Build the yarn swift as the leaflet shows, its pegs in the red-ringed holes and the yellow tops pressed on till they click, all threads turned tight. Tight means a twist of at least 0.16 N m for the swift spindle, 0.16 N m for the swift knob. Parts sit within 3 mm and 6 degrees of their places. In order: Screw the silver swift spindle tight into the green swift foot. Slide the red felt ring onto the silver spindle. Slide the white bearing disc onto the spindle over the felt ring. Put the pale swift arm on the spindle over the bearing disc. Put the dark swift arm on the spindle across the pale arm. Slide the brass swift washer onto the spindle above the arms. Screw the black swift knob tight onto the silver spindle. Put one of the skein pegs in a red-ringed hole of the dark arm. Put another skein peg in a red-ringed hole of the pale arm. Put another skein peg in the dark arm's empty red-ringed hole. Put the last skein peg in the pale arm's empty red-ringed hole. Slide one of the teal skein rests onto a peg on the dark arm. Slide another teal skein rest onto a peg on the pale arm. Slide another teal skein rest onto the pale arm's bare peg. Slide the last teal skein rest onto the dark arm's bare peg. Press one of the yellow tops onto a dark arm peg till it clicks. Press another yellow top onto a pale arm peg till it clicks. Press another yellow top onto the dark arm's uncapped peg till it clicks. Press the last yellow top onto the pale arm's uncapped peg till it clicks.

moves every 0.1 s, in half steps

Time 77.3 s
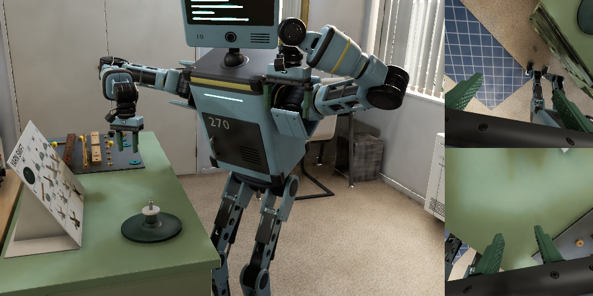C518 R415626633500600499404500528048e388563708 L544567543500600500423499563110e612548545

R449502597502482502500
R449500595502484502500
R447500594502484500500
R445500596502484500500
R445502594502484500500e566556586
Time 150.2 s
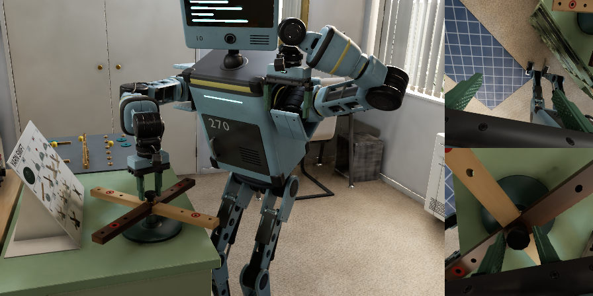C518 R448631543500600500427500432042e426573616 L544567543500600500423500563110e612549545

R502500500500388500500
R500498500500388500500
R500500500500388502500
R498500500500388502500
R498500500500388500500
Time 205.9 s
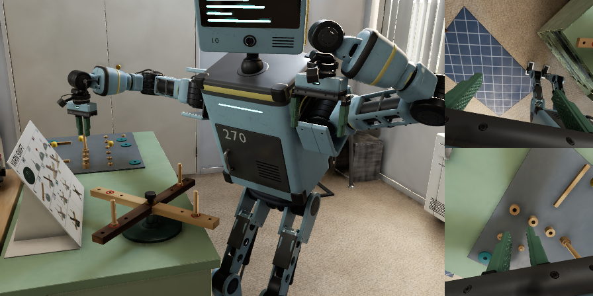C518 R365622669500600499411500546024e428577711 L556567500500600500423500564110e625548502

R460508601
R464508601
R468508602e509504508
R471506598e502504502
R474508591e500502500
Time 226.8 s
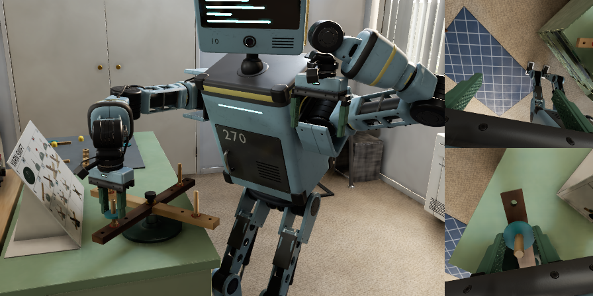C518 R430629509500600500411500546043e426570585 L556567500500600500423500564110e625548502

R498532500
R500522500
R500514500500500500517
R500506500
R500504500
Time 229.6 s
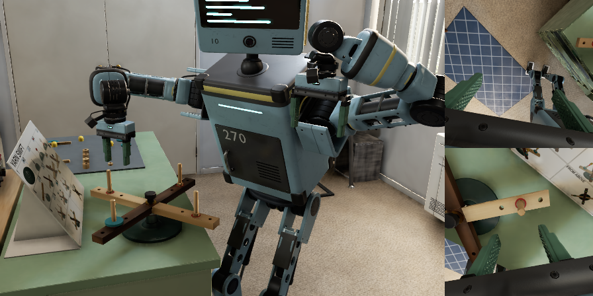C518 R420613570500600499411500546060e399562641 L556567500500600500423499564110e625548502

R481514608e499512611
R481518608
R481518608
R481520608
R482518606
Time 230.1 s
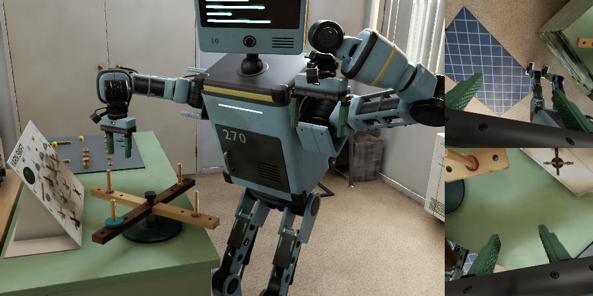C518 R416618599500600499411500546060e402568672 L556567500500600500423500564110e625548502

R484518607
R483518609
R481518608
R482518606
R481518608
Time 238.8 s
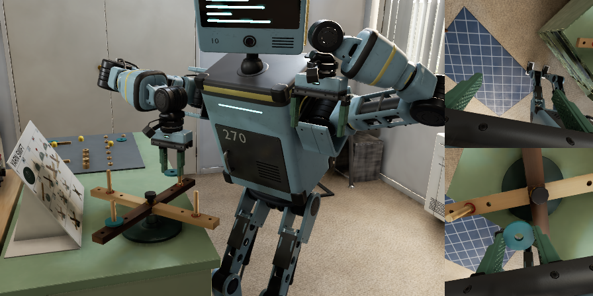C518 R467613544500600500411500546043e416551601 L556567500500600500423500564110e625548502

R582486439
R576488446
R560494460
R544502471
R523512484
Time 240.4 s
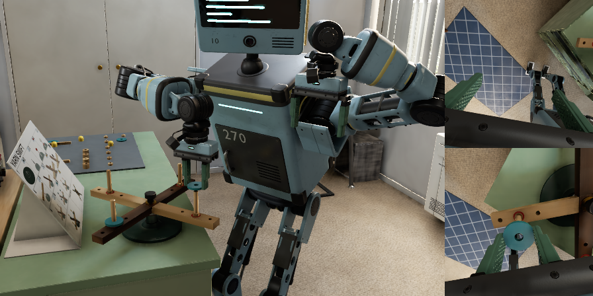C518 R482614524500600500411500546043e433554582 L556567500500600500423500564110e625548502

R499512496
R502508500
R502506502
R500506502
R500508500
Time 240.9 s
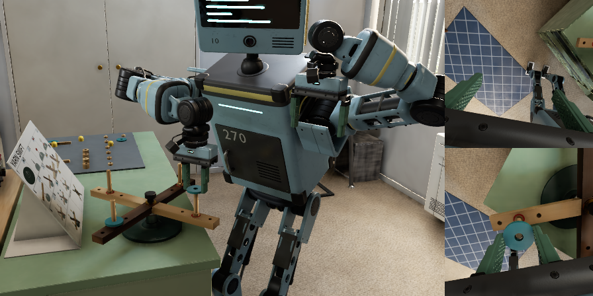C518 R482617524500600500411500546043e433555582 L556567500500600500423500564110e625548502

R500508500
R500510500
R500514500
R500516500
R500512500
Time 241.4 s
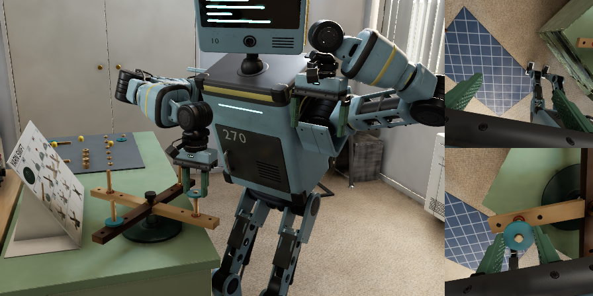C518 R482620524500600500411500546043e433557582 L556567500500600500423500564110e625548502

R500506500
hold
hold
R500510500
R500522500e503504496
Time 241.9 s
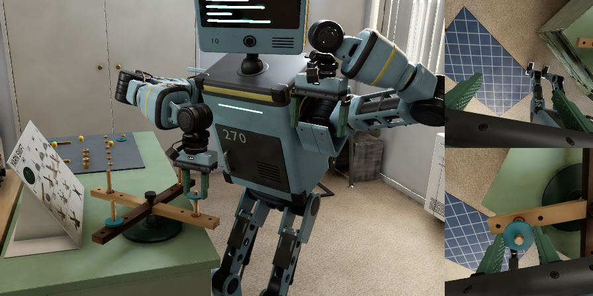C518 R482621524500600500411500546043e432558582 L556567500500600500423500564110e625548502

R500534500
R500540500
R500540500
R500532500
R500520500
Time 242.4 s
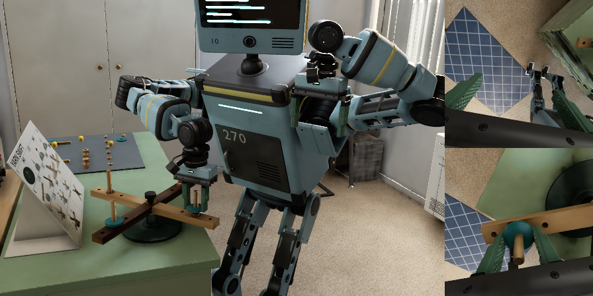C518 R482631524500600500411500546043e433562581 L556567500500600500423500564110e625548502

R500512500500500500517
R500508500
hold
hold
hold
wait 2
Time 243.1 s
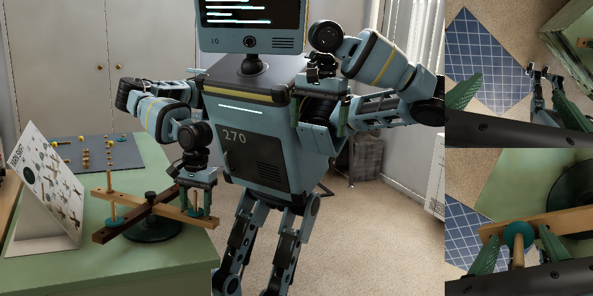C518 R482633524500600500411500546060e433563580 L556567500500600500423500564110e625548502

R500486500
R500468500
R500442500
R500424502
R495418503
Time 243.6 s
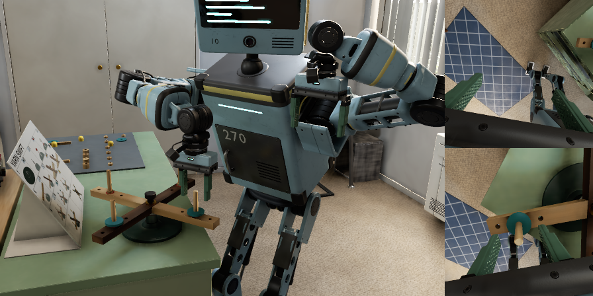C518 R482619524500600500411500546060e432557582 L556567500500600500423500564110e625548502

R488428510
R472458522
R457486535
R438504552
R424508564
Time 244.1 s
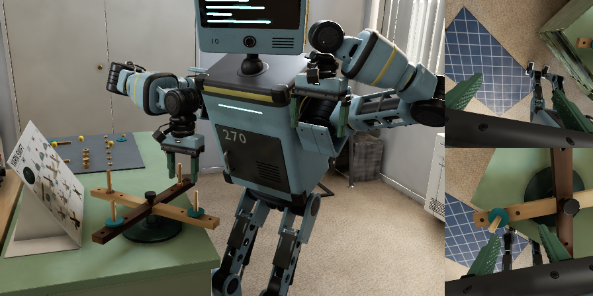C518 R471612533500600500411500546060e424552591 L556567500500600500423499564110e625548502

R419512571e434500580
R420512574
R422512576
R424516576
R426512577
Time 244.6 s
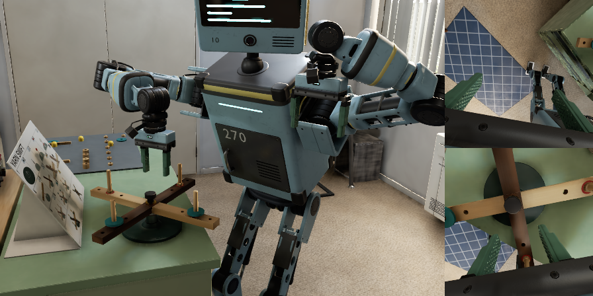C518 R450616553500600500411501546060e408554614 L556567500500600500423500564110e625548502

R426512579
R427512583e470508604
R431512583e478510606
R433510584
R432510586
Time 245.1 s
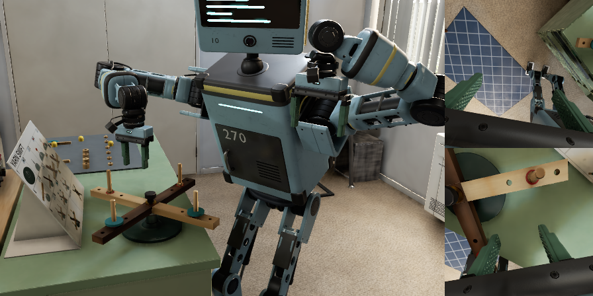C518 R432619576500600500411501546060e400559643 L556567500500600500423499564110e625548502

R434514588
R438514589
R440514589502500502500
R442512589
R444512592
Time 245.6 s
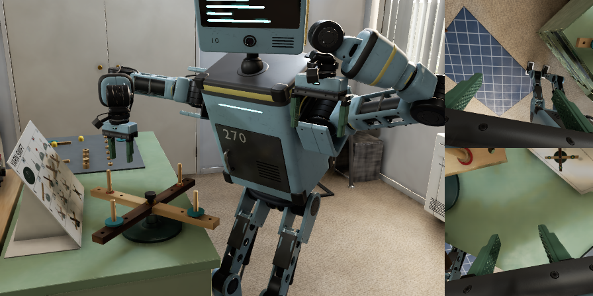C518 R415622600500600500411500546060e403567673 L556567500500600500423499564110e625548502

R445512594
R449512597
R451514597
R453514597
R455512598e564534576
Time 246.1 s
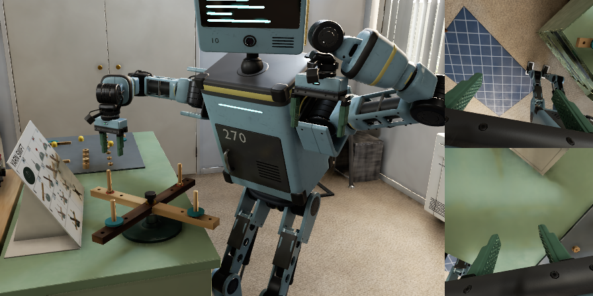C518 R402626626500600500411500546060e417575699 L556567500500600500423500564110e625548502

R458512600e565536568
R460514601e567532560
R464512601e566526554
R466514602e563522545
R468514602e560520539
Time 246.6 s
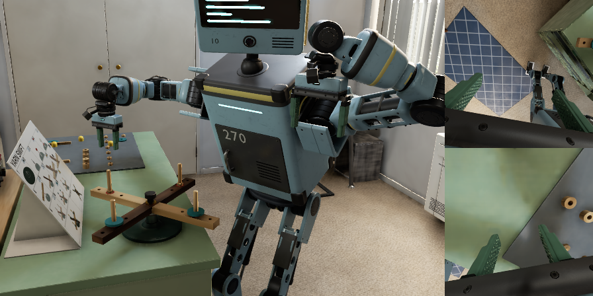C518 R393629651500600500411500546060e435583715 L556567500500600500423500564110e625548502

R470512604e559516534
R474512605e554516528
R476512605e552514525
R480514606e547510520
R482514606e544506518
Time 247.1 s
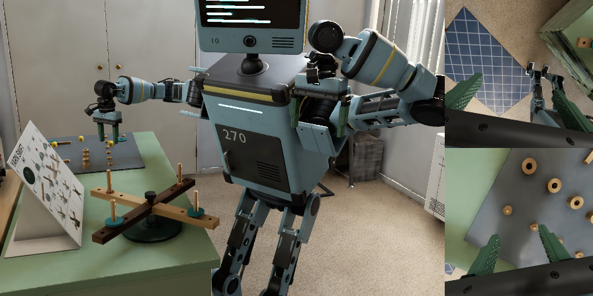C518 R386633682500600499411500546060e449587723 L556567500500600500423500564110e625548502

R484512607e538504515
R486512607e532502512
R488512607e525502508
R490512608e523496508
R494514608e519496507
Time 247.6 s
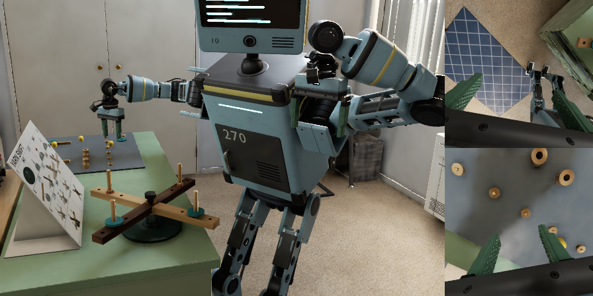C518 R383636708500600499411500546060e458588726 L556567500500600500423500564110e625548502

R496512609502500500500e513498504 Le500500500
R498512607e506496503
R500514608e502498500
R500510608e496496499
R504514608e486496498
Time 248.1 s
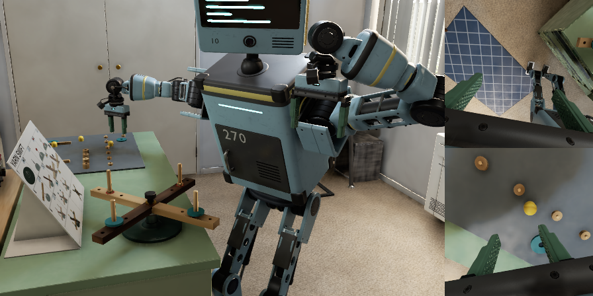C518 R383639737500600500411500546060e459587726 L556568500500600501423500564110e625548502

R503510600e485492495
R504512592e475494494
R504512572
R503514551
R499520528
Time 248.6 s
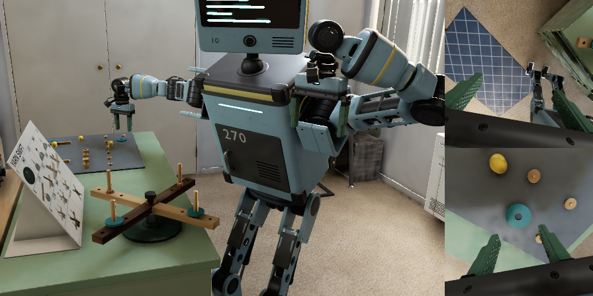C518 R385642759500600499411500546060e453586724 L556567500500600500423500564110e625548502

R498520510
R498512502
R500504500
hold
hold
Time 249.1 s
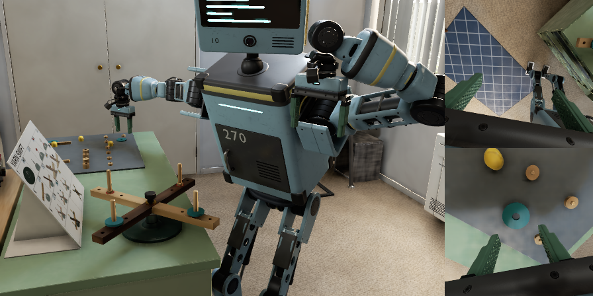C518 R385645761500600500411500546060e452587724 L556567500500600500423500564110e625548502

R495510491
R493522485
R489530480
R489534480
R493530485
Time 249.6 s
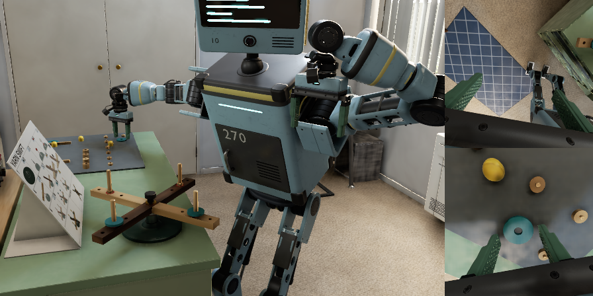C518 R383652756500600500411500546060e452589723 L556567500500600500423500564110e625548502

R497520493
hold
hold
R500500500500500500476
hold
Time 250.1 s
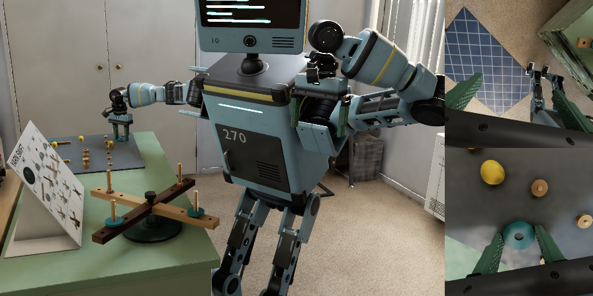C518 R382654756500600500411500546044e451590723 L556567500500600500423500564110e625548502

R500502500
hold
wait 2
R500486500500500500490e504500501
R500470498e508494503
R502456490e511486508
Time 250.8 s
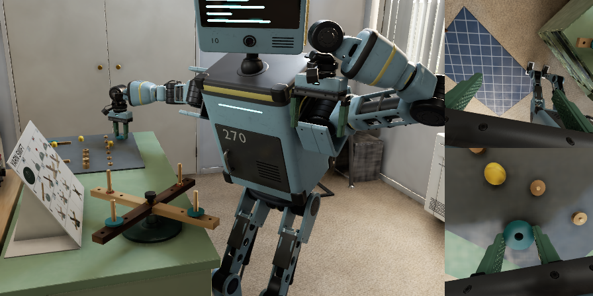C518 R382651756500600500411500546043e452590723 L556567500500600500423500564110e625548502

R506454477e521484510
R511464449e534490514
R515478425e540502513
R518482406e543504511
R522482396e539506509
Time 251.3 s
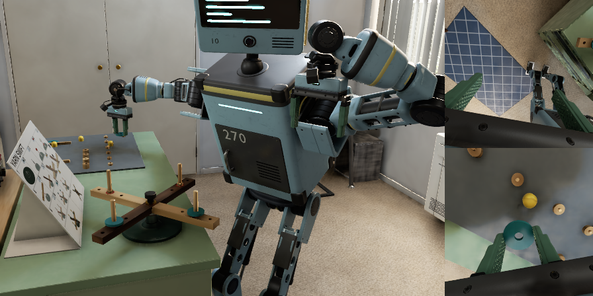C518 R386642738500600501411499546043e461588727 L556567500500600500423500564110e625548502

R521480392e530508505
R521480392e516506503
R521480390e508502501
R521480390e500488502
R521482392e493474503
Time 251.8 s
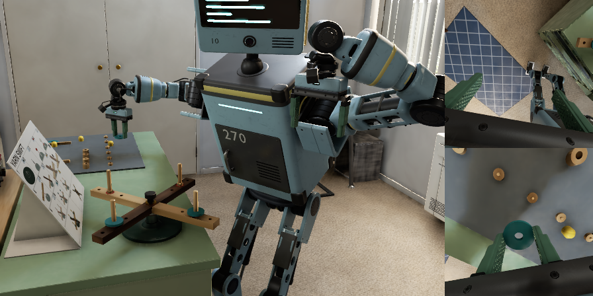C518 R391636709500600501411499546043e466588728 L556567500500600500423500564110e625548502

R521480392e484480499
R521480390e476492496
R521480390e467496492
R521480390e461494491
R521482392498500500500e452498486
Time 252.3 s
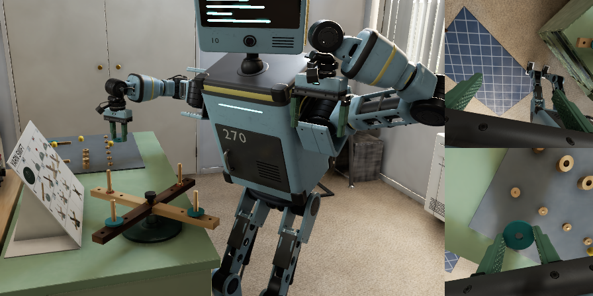C518 R397631680500600501411499546043e459584727 L556567500500600500423500564110e625548502

R521480392e444494482
R520480394e437494477
R521480392e430490472
R521480392e421486462
R521478392e416484455
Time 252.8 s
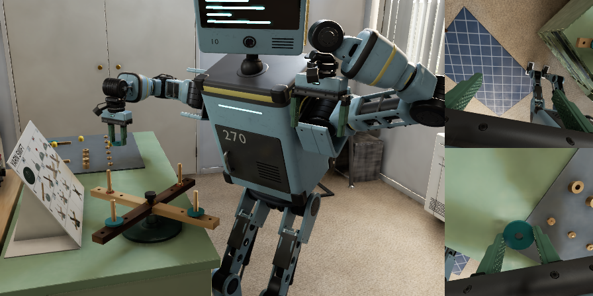C518 R402625651500600500411499546043e441582719 L556567500500600500423500564110e624548502

R521480392
R523480392
R522480394
R523478392498500500500
R521480392
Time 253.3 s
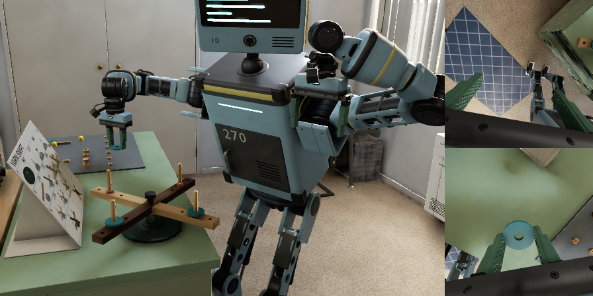C518 R408620622500600500411500546043e418575701 L556567500500600500423500564110e625548502

R521480392
R520480394
R523480392
R523480392e458468389
R523480392
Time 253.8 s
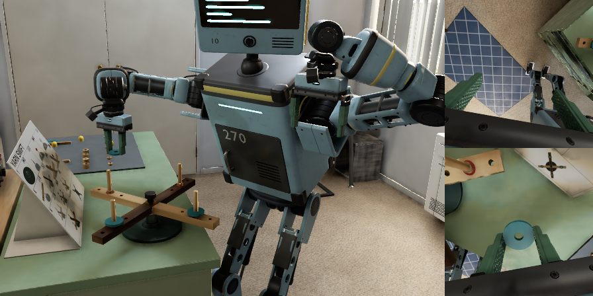C518 R414615593500600501411499546043e402567672 L556567500500600500423500564110e625548502

R520478396
R519478400
R517484412
R514492429
R510500451
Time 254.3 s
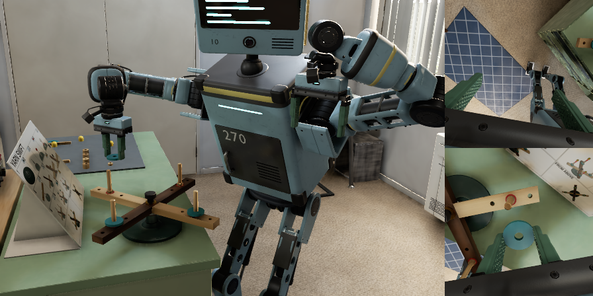C518 R418611572500600501411499546043e399561646 L556567500500600500423500564110e624548502

R506512475
R502518490
R500514498
hold
hold
hold
